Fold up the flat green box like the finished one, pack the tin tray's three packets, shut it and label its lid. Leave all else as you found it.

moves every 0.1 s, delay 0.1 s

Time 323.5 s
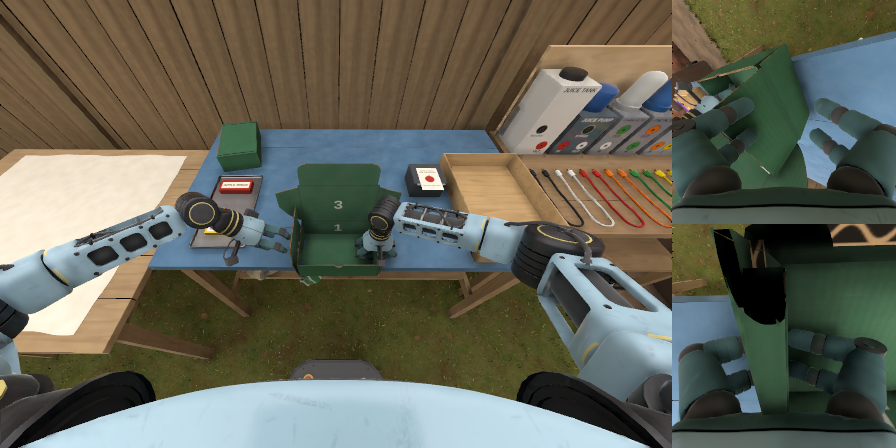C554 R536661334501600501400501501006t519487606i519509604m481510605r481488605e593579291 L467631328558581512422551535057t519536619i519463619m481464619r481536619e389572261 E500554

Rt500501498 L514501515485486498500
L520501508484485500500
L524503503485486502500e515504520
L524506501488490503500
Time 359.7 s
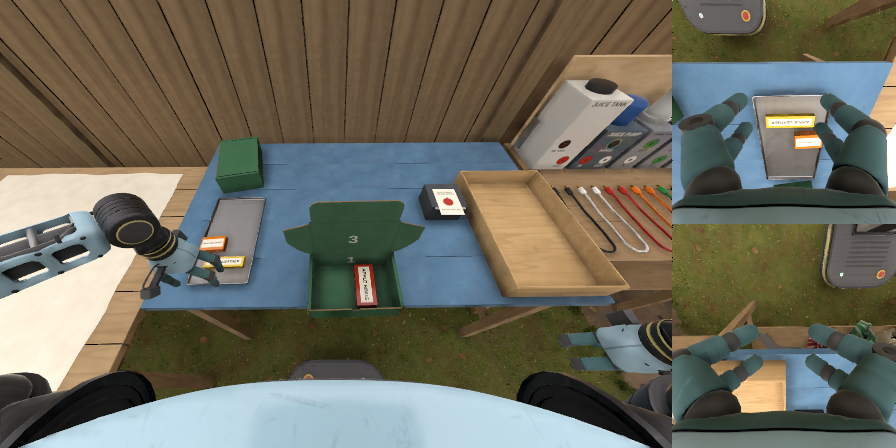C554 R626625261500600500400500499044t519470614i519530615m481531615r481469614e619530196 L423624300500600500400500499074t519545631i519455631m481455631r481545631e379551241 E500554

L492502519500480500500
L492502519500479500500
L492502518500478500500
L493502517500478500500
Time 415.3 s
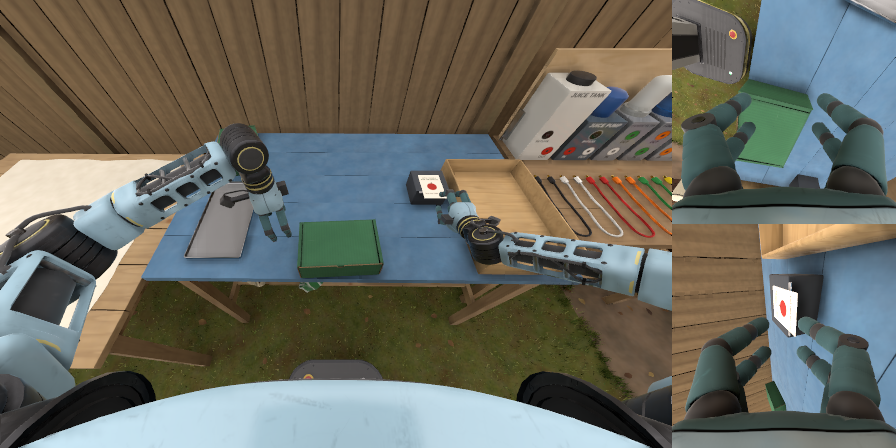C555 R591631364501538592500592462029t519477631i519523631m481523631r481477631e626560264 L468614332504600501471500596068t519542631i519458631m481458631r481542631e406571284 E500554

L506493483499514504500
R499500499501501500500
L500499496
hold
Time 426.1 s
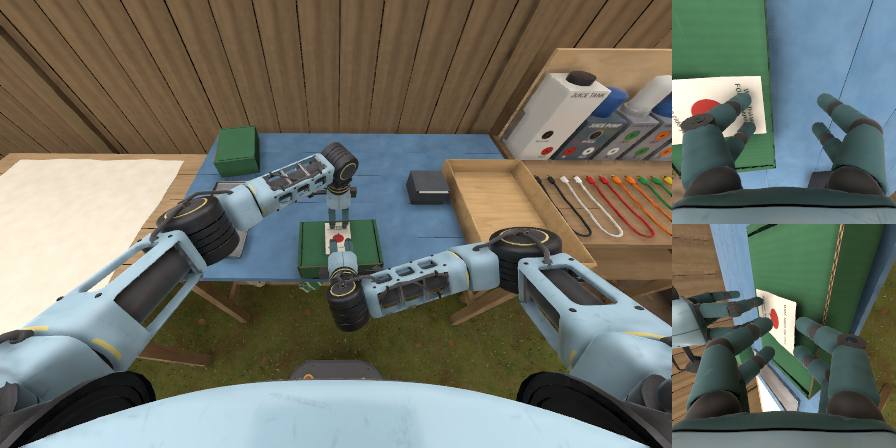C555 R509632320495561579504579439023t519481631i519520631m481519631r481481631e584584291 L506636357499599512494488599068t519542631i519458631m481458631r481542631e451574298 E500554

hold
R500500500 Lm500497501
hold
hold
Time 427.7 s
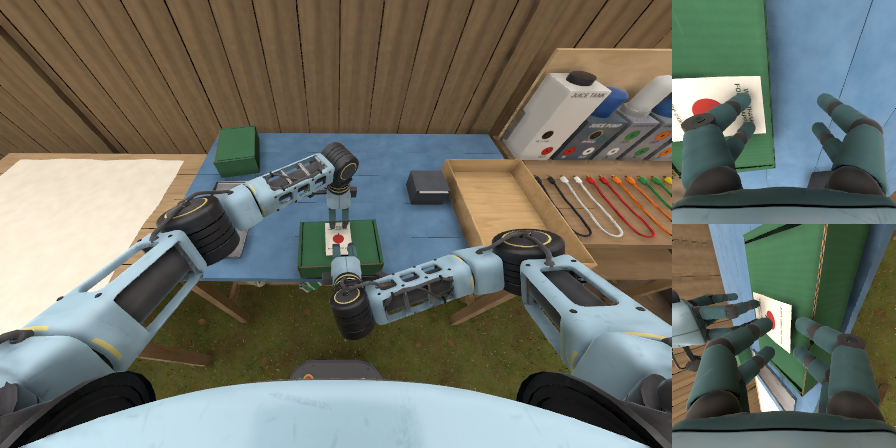C555 R511632316495563578504578437022t519481631i519519631m481519631r481481631e587584290 L506635357499599512494488599068t519542631i519458631m481458631r481542631e451574298 E500554

R530515478487500499500
R528520482487501499500
R520527489490501499500
R512532495
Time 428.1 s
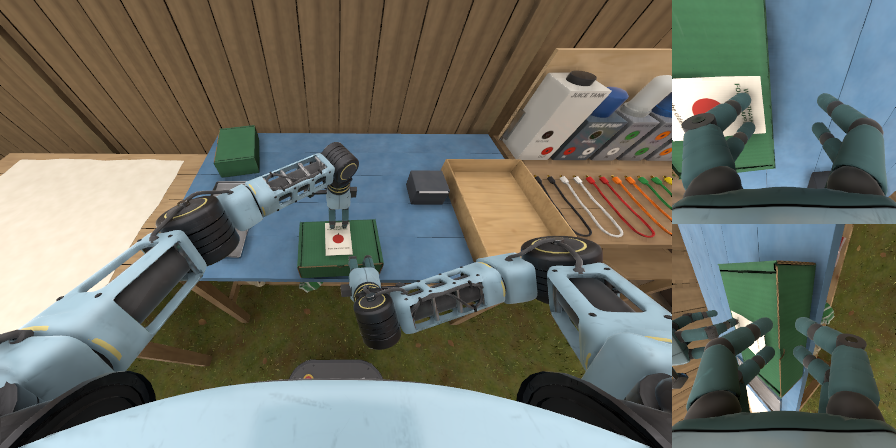C555 R522637308496573568505568427022t519481631i519519631m481519631r481481631e597583286 L506635357499599512494488599068t519542631i519458631m481458631r481542631e451574298 E500554

R505528503 Li500497500
R502519507499500500500 L499504497
R500509507 L500504489
L500504479e484505498
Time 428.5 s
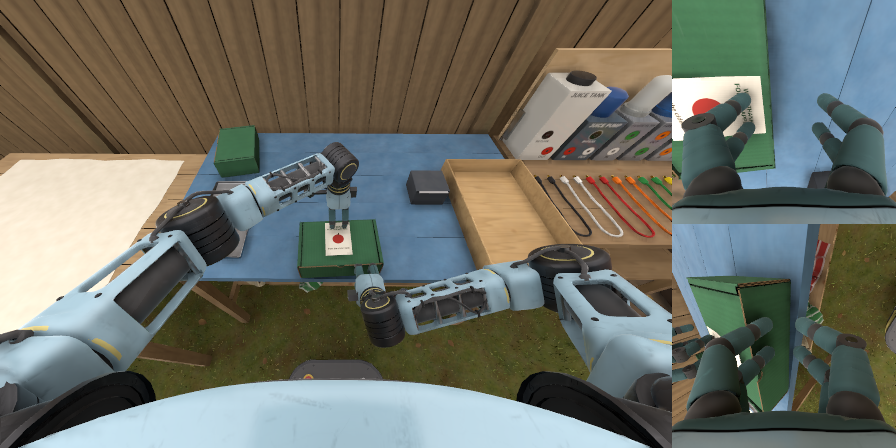C555 R525647308497576564505564424022t519481631i519519631m481519631r481481631e599584284 L506635357499599513494487599068t519542631i519458631m481458631r481542631e451574298 E500554

L500505472i500497500
L500505469
L501505469i500496500
L501505469i500494500
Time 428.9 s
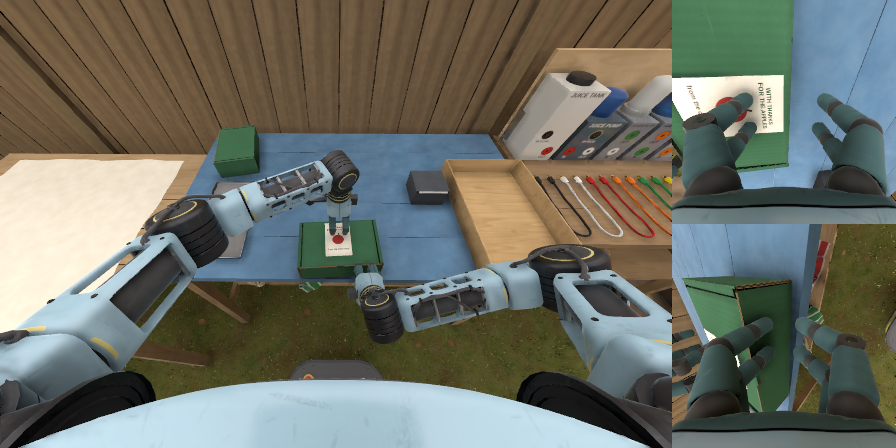C555 R525648309497577564505564423022t519481631i519519631m481519631r481481631e599584283 L507636349499599513494487599066t519542631i519460631m481460631r481542631e445576297 E500554

L501505469
L501505469i500494500
L500505469i500494500m500494500
Rt500500501 L500505471
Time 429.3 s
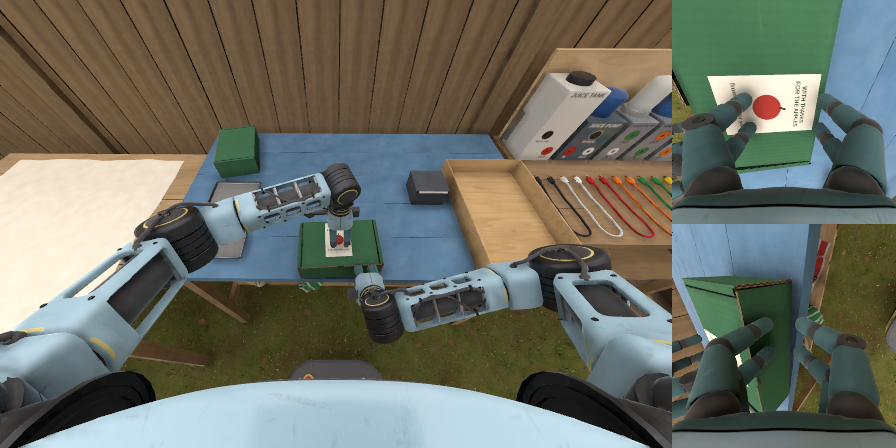C555 R525648309496577564505564423022t519481631i519519631m481519631r481481631e599584283 L507636339499599513494487599067t519542631i519459631m481459631r481542631e440578296 E500554

L500504479
L500504488m500494500
Rt500499500
Li500496500
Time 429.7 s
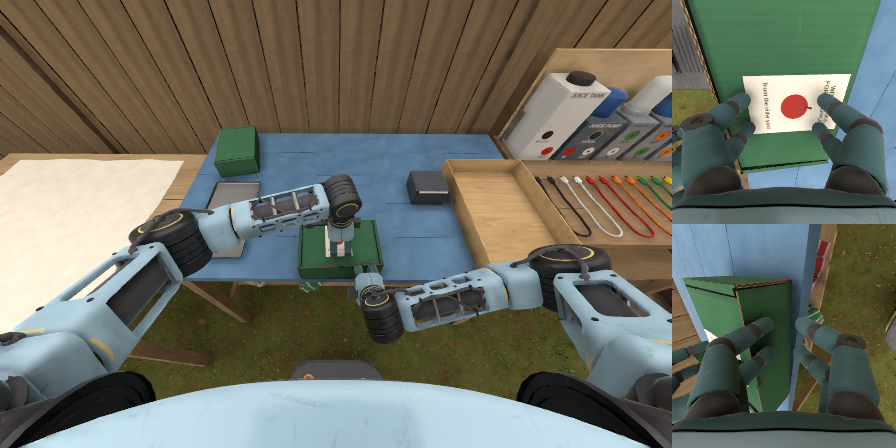C555 R525648309497577564505564423022t519482631i519519631m481519631r481481631e599584284 L508637332499599513494487599068t519542631i519458631m481458631r481542631e438580295 E500554

hold
Rr500499501
Li500497500
R500499498t500491501i500507501m500507500r500492501 L498500499
R500494493499500500500t500486500i500510501m500510500r500486501 L495490498501499500500
R501487489497500500500t500485500r500485500 L489478498500498500500i500498500
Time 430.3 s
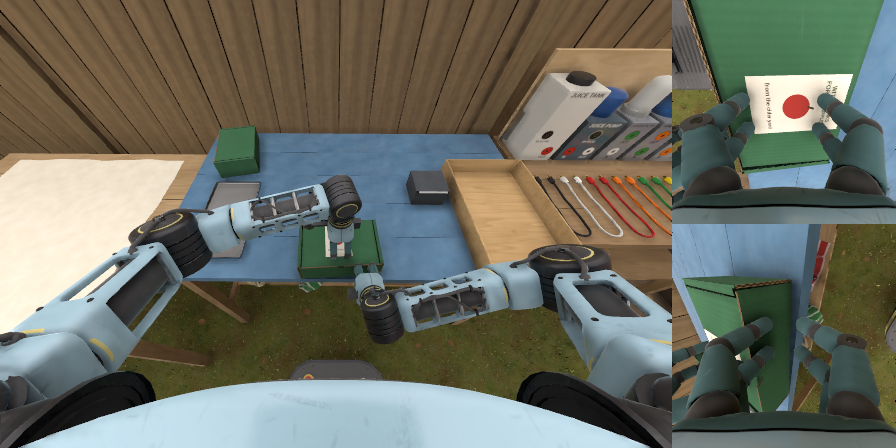C555 R525648308497577564505564423027t519478631i519522631m481521632r481479631e599584283 L508636332499599513494487599070t519542631i519456631m481456631r481542631e438580294 E500554

R502475489491500499500t500488499i500505500r500492500 L474472497499497500500i500502500m500501500
R505465494486500499500t500495499r500499499 L459473495498495500500i500503500m500503500
R510458505482500499500t500503500 L446477494496493499500m500504500
R517456516480500499500 L439479494495492499500
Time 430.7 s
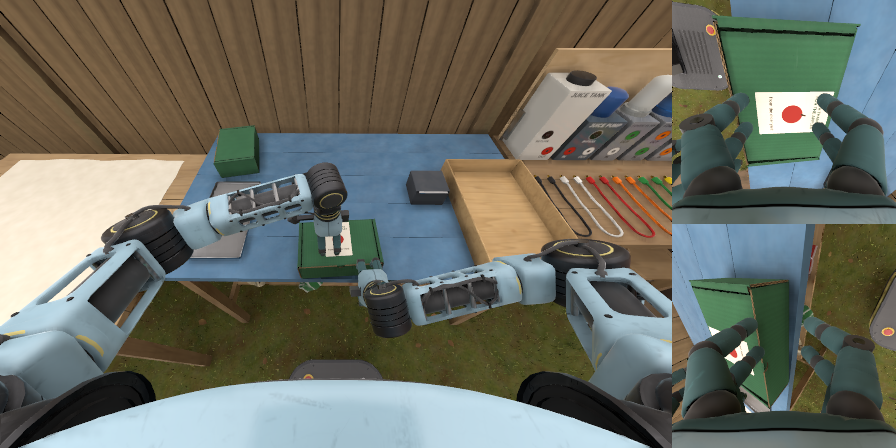C555 R526639305497584555505555417047t519465631i519529631m481528632r481469631e601581284 L498628330499599512490488599069t519542631i519457631m481456631r481542631e430577294 E500554

R525456527479500498500t500505501 L436480494495491500500
R532459533480500499500t500503500r500501500 L435481493495491500500
R540465534483500500500 L435481493495491500500
R546472533486500500500 L435481493495492500500
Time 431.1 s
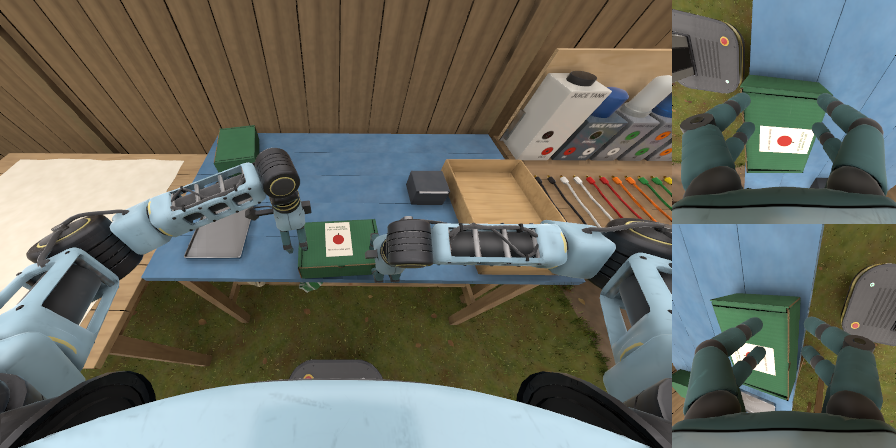C555 R536625314499594533506533406042t519471631i519529631m481529631r481470631e610568283 L476621328500600506479494598069t519542631i519457631m481457631r481542631e413574287 E500554

R552479530489500500500 L436480493495492500500
R556483529491500499500 L441482493495492500500
R558486528492500499500 L459487495
R554488525493500499500
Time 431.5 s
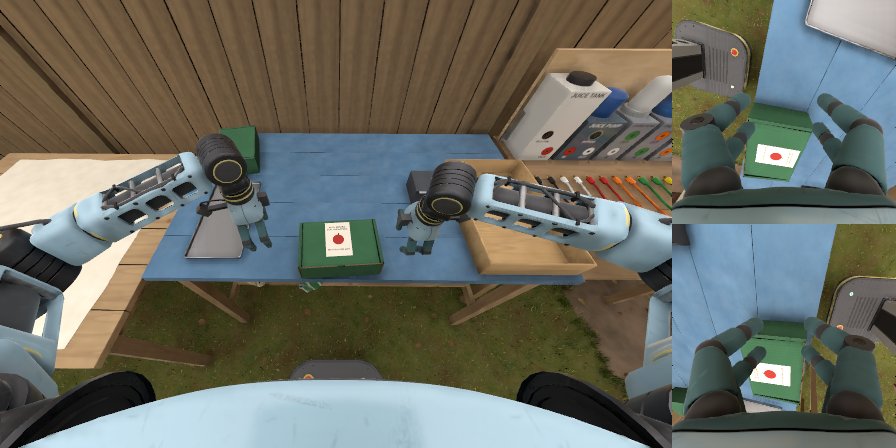C555 R554617325499598519506519402041t519471631i519529631m481529631r481471631e619560276 L455614326500600501470499595068t519542631i519457631m481458631r481542631e398569277 E500554

R536492516495500500500 L494498499
R518496508
hold
hold
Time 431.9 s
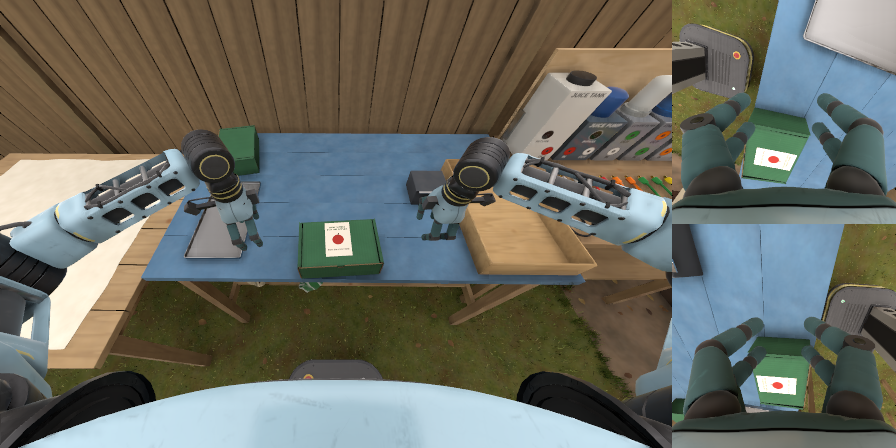C555 R565615331499599513506513401041t519471631i519529631m481529631r481471631e622557272 L452613326500600500469500595068t519542631i519457631m481458631r481542631e395568274 E500554

hold
hold
hold
R500500498
L501500499
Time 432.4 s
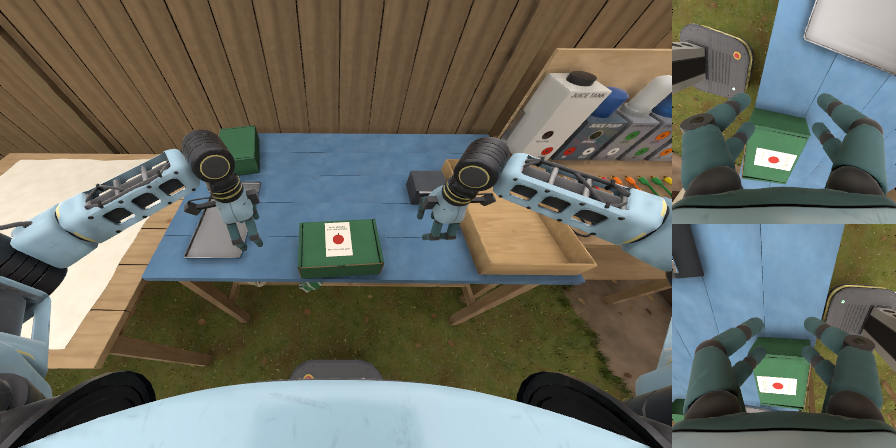C555 R565615331499599514506514401041t519471631i519529631m481529631r481471631e623557272 L452613326500600500469500595068t519542631i519457631m481458631r481542631e395568275 E500554

hold
L500500499
hold
hold
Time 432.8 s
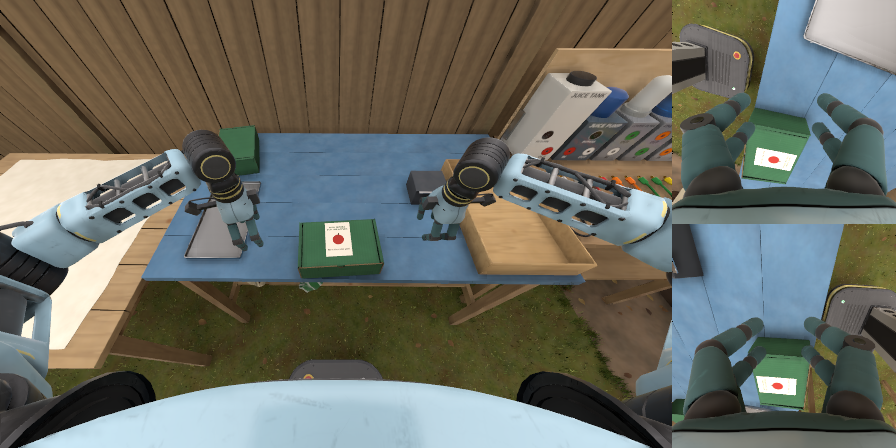C555 R565615331499599514506514401041t519471631i519529631m481529631r481471631e623557272 L452614326500600500469500595068t519542631i519457631m481458631r481542631e396568275 E500554

hold
hold
hold
hold
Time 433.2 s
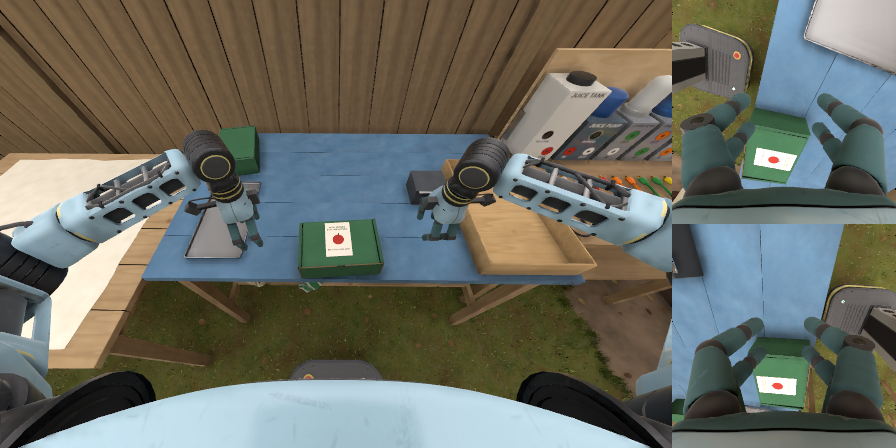C555 R565615331499599514506514401041t519471631i519529631m481529631r481471631e623557272 L452614326500600500469500595068t519542631i519457631m481458631r481542631e396568275 E500554

done
